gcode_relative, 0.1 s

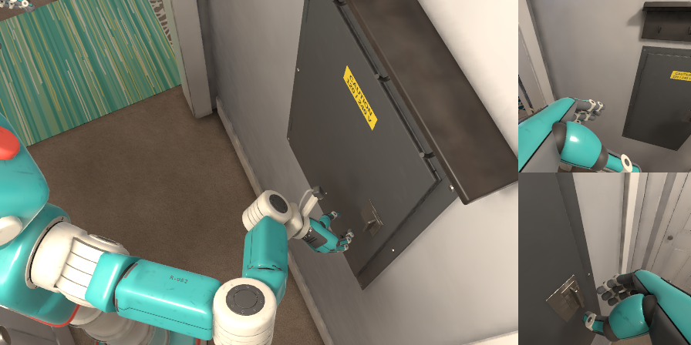R 266 -458 1351, 70 -36 -62, -58 -79 -19, 23, tips 10 14 82, 14 47 83, 3 48 82, -8 48 81, -19 49 72. L 298 96 1604, -13 -80 -58, -99 14 3, 63, tips 10 8 81, 14 -69 82, 3 -70 83, -8 -70 80, -19 -69 68. Camera -50 -417 2363, 33 12 -94, 36 -93 1

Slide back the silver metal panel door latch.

T1 G91 G1 X-1.5 Y-6.3 Z-8.0 A-0.8 B0.0 C-0.7 S23.8
T2 G91 G1 X-1.6 Y2.3 Z-0.1 A0.4 B0.0 C0.2 S63.4
